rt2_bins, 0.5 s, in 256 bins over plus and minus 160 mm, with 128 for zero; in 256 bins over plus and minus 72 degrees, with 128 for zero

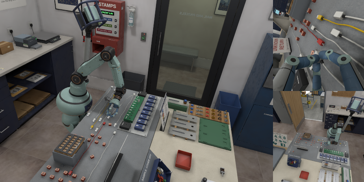R 352 -181 928, -5 -86 -50, 3 50 -86, 5, tips 0 -6 142, 12 2 145, -13 2 145. Base. Camera 880 -1430 2023, -21 82 -53, 95 29 8

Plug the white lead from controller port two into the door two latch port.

0 128 128 136 128 128 128 231 128 127 129 128 128 128 128 128 128 128 128 128
